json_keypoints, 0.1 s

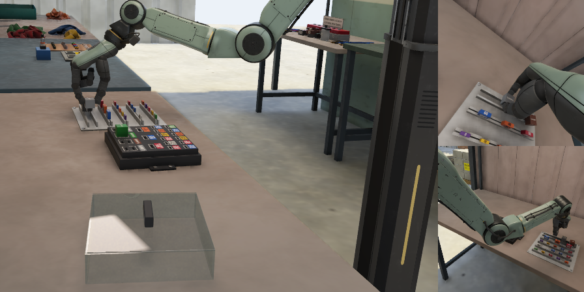R 747 -66 918, 1 0 -100, 97 26 2, 10, tips 20 34 149, 21 75 150, 9 52 79, -13 49 71. Base. Camera 414 1462 1269, -2 -96 -29, -100 1 6
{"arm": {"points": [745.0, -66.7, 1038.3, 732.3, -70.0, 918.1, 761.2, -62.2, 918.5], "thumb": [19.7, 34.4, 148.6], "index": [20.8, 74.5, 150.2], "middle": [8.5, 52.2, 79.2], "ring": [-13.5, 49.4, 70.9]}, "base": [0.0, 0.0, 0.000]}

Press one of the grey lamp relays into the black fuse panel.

{"arm": {"points": [733.5, -41.7, 1069.7, 725.4, -43.8, 949.5, 744.8, -38.6, 949.8], "thumb": [21.5, 50.0, 144.6], "index": [23.1, 59.4, 145.7], "middle": [8.5, 52.7, 77.6], "ring": [-13.5, 50.3, 68.4]}, "base": [-0.1, 0.0, 0.000]}
